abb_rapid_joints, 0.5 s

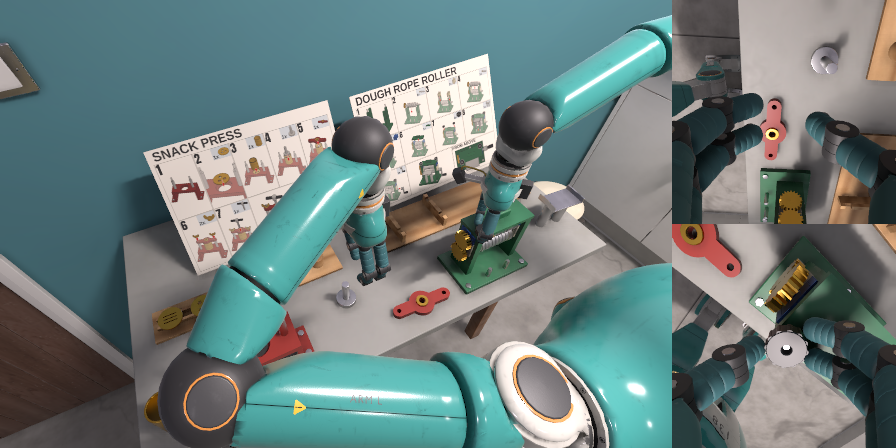R joints 153 45 -98 113 124 -71 135, 365 16 166, 0 1 -100, 71 -71 0, 25, tips 0 -21 146, 12 21 146, -12 21 147. L joints 125 99 -65 126 -59 103 60, 365 284 221, -1 0 -100, 100 0 -1, 28, tips 0 23 145, 12 -22 147, -12 -22 147. Torso joints 371. Base. Camera 54 446 726, 61 -24 -75, -41 -91 -5
T_ROB_R: MoveAbsJ [153.5,45.1,-97.6,113.4,123.8,-71.4,135.2], vmax, fine, tool0;
T_ROB_R: g_MoveTo 24.9;
T_ROB_R: Set_thumb [0.0,-21.1,145.5];
T_ROB_R: Set_index [11.5,20.6,146.3];
T_ROB_R: Set_middle [-11.5,21.1,146.6];
T_ROB_L: MoveAbsJ [124.5,99.0,-64.7,125.9,-59.0,102.9,60.3], vmax, fine, tool0;
T_ROB_L: g_MoveTo 27.8;
T_ROB_L: Set_thumb [0.0,23.1,145.4];
T_ROB_L: Set_index [11.5,-21.6,146.8];
T_ROB_L: Set_middle [-11.5,-21.9,146.9];
Set_torso [371.1];
Set_base [0.0,0.0,0.0];

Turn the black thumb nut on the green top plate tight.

T_ROB_R: MoveAbsJ [145.1,45.8,-87.7,114.0,118.0,-78.6,77.2], vmax, fine, tool0;
T_ROB_R: g_MoveTo 30.3;
T_ROB_R: Set_thumb [0.0,-23.4,145.5];
T_ROB_R: Set_index [11.5,22.5,146.3];
T_ROB_R: Set_middle [-11.5,23.4,146.6];
T_ROB_L: MoveAbsJ [124.4,99.0,-64.7,126.0,-59.1,102.8,60.3], vmax, fine, tool0;
T_ROB_L: g_MoveTo 28.2;
T_ROB_L: Set_thumb [0.0,23.7,145.4];
T_ROB_L: Set_middle [-11.5,-22.5,146.8];
Set_base [0.1,0.1,0.0];
